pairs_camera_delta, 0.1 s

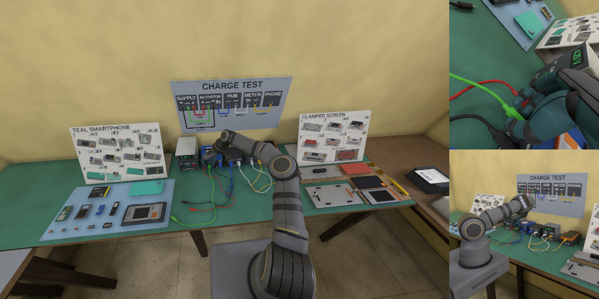R -85 88 829, -1 70 71, -99 7 -8, 16, tips 16 26 103, 21 56 106, 3 54 105. Base. Head -6 44. Camera 690, 0 -72 -70

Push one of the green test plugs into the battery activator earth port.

position x=-1 y=+3 z=+2 rotation rx=-0.4 ry=+0.5 rz=-0.2 grip=+1 thumb thumb_x=-2 thumb_y=+0 thumb_z=+1 index index_x=-1 index_y=-4 index_z=+0 middle middle_x=+1 middle_y=+1 middle_z=+1 | base forward=+0 left=+0 turn_left=+0.0
